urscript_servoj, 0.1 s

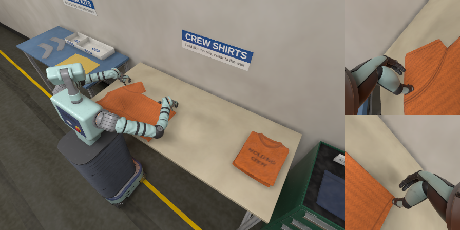R joints 40 49 -35 84 58 -69 54, 591 -309 55, 0 0 -100, 100 -2 0, 31, tips 13 18 104, 18 61 105, 4 61 105. L joints 48 46 -43 88 58 -77 66, 591 229 76, -1 0 -100, -100 2 1, 40, tips 12 -13 104, 17 -65 105, 3 -66 105. Torso joints 276. Base. Camera -301 -977 1317, 50 39 -77, 58 -82 -3
servoj([0.7015, 0.8586, -0.6064, 1.4622, 1.0107, -1.2012, 0.9357]) # right
rq_move(156) # right
set_thumb([0.013, 0.018, 0.104]) # right
set_index([0.018, 0.061, 0.105]) # right
set_middle([0.004, 0.061, 0.105]) # right
servoj([0.8397, 0.7985, -0.7543, 1.5345, 1.0181, -1.3416, 1.1521]) # left
rq_move(129) # left
set_thumb([0.012, -0.013, 0.104]) # left
set_index([0.017, -0.065, 0.105]) # left
set_middle([0.003, -0.066, 0.105]) # left
set_torso([0.276])
set_base([0.000, 0.000, 0.0000])

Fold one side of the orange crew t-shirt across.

servoj([0.6989, 0.8433, -0.6128, 1.4363, 0.9906, -1.1748, 0.9232]) # right
rq_move(155) # right
set_index([0.018, 0.062, 0.105]) # right
set_middle([0.004, 0.062, 0.105]) # right
servoj([0.9135, 0.6949, -0.7757, 1.3320, 0.9762, -1.2557, 1.0668]) # left
rq_move(131) # left
set_thumb([0.013, -0.014, 0.104]) # left
set_base([0.000, 0.000, 0.0004])
